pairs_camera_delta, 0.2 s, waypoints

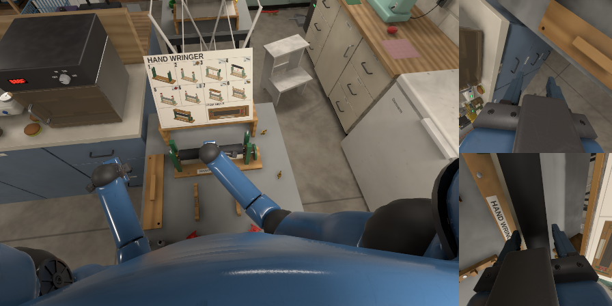R -80 -4 923, -6 -3 100, -11 -99 -4, 65. L -436 65 847, -27 -3 96, 39 91 13, 49. Base. Head -7 62. Camera 930, 0 -47 -88

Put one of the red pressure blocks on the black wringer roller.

R: position x=+1 y=+0 z=-8 rotation rx=-0.1 ry=+0.0 rz=+0.0 | L: position x=+7 y=+4 z=-2 rotation rx=-0.5 ry=+0.3 rz=+2.7 | base forward=+0 left=+0 turn_left=+0.0
